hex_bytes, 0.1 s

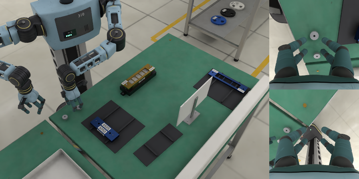R -479 1009 792, 0 100 0, -100 0 6, 37, tips 19 -27 131, 19 26 131, -19 26 131, -19 -27 131. L -305 1060 859, 0 100 0, 62 0 -79, 38, tips 19 27 131, 19 -27 131, -19 -27 131, -19 27 131. Base. Camera 1108, 0 74 67, 100 0 0

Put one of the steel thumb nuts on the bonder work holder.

800800800800800800A9C800800800800800800800800800800800800800800800800800800AA2800800800800800800800800800800800800800800800
